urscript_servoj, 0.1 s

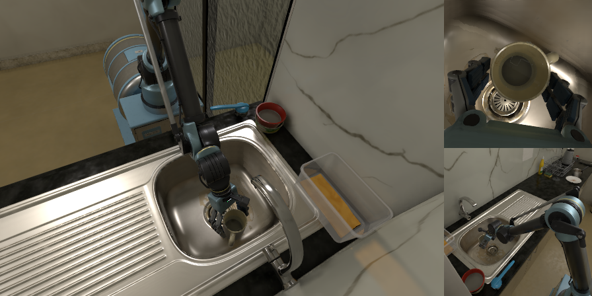R joints 2 31 139 8 65 161, 1006 1 677, 41 11 -91, 26 -96 0, 101. Camera 1203 -203 1474, -50 33 -80, 47 88 7
servoj([0.0401, 0.5348, 2.4201, 0.1379, 1.1389, 2.8024])
rq_move(40)

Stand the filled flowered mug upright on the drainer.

servoj([0.0391, 0.5329, 2.4195, 0.1375, 1.1391, 2.8032])
rq_move(125)
